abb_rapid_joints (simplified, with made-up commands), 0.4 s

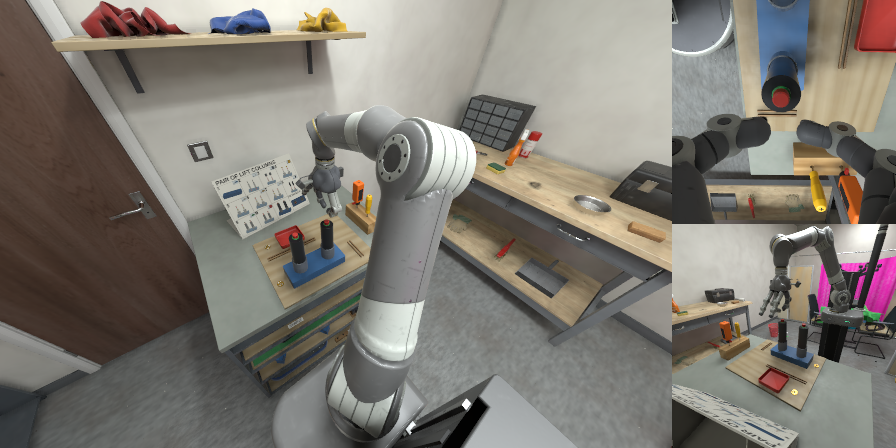R joints 66 24 51 93 -44 86 -31, 536 -243 1146, 0 0 -100, 99 -10 0, 22, tips 0 -24 158, 30 125 157, 0 21 160, -30 125 157. Torso joints 782. Camera 7 107 1657, 59 -44 -68, -60 -80 0
MoveAbsJ [65.9,24.2,50.5,93.3,-44.0,85.5,-30.7], v10, fine, tool0;
g_MoveTo 21.5;
Set_thumb [0.0,-23.7,157.8];
Set_index [30.3,124.5,156.7];
Set_middle [0.0,21.2,160.1];
Set_ring [-30.3,124.5,156.7];
Set_torso [782.2];

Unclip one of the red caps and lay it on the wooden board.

MoveAbsJ [64.5,23.7,49.4,94.7,-43.0,83.4,-23.2], v30, fine, tool0;
g_MoveTo 22.2;
Set_thumb [0.0,-24.2,157.7];
Set_index [30.3,124.6,156.6];
Set_middle [0.0,21.5,160.2];
Set_ring [-30.3,124.6,156.6];
